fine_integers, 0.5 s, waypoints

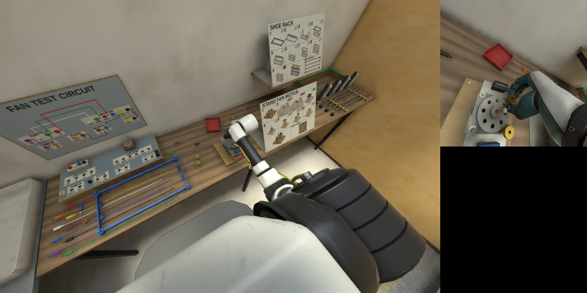R 488 -373 893, 0 1 -100, 96 -29 0, 17, tips 15 31 124, 24 63 125, 6 63 125, -9 42 57, -22 41 52. Base. Head -29 55. Camera 53 -38 1553, 50 -28 -82, -49 -87 0
48785,-37307,89310,-25159,-18717,-91,1733,1508,3053,12391,2440,6308,12522,557,6264,12520,-929,4168,5708,-2203,4118,5159,0,0,0,-5074,9578

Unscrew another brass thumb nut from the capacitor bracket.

48884,-37194,89306,-31338,-2097,97,2317,1494,2771,12454,2357,6571,12547,640,6631,12550,-1024,4167,6103,-2106,3828,5466,-20,10,-4,-5077,9578
